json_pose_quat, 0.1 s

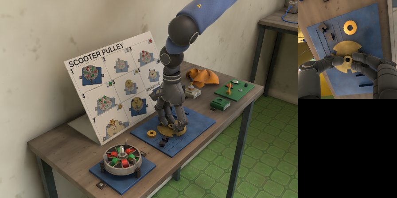R 642 -75 20, -8 3 -100, 91 -40 -9, 19, tips 0 -21 159, 15 21 160, -15 21 161. Base. Camera 194 655 642, 52 -68 -51, -79 -61 1
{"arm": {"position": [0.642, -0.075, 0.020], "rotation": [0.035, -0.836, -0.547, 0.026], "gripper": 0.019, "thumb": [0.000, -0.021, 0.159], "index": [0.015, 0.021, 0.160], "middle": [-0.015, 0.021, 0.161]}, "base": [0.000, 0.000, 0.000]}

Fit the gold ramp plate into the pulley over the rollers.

{"arm": {"position": [0.642, -0.075, 0.018], "rotation": [0.032, -0.836, -0.547, 0.026], "gripper": 0.011, "thumb": [0.000, -0.019, 0.159], "index": [0.015, 0.016, 0.160], "middle": [-0.015, 0.015, 0.160]}}
